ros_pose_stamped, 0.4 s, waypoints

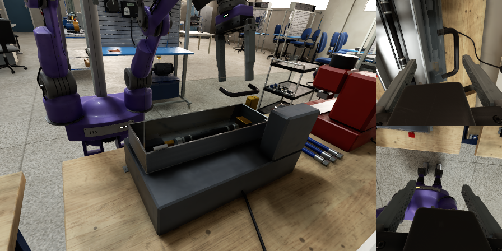R 340 -81 458, 0 0 -100, 0 -100 0, 80. L 624 209 329, 32 0 -95, 95 -1 32, 80. Camera 961 -123 448, -73 47 -50, 50 86 8
right_pose: {position: {x: 0.3402, y: -0.0810, z: 0.4580}, orientation: {x: -1.000, y: 0.000, z: 0.000, w: 0.000}}
right_gripper: {position: 0.0800}
left_pose: {position: {x: 0.6238, y: 0.2089, z: 0.3289}, orientation: {x: 0.700, y: 0.696, z: 0.113, w: 0.114}}
left_gripper: {position: 0.0800}

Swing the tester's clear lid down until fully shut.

right_pose: {position: {x: 0.3404, y: -0.0809, z: 0.4580}, orientation: {x: -1.000, y: 0.000, z: 0.000, w: 0.000}}
left_pose: {position: {x: 0.6439, y: 0.2073, z: 0.2902}, orientation: {x: 0.696, y: 0.697, z: 0.122, w: 0.121}}
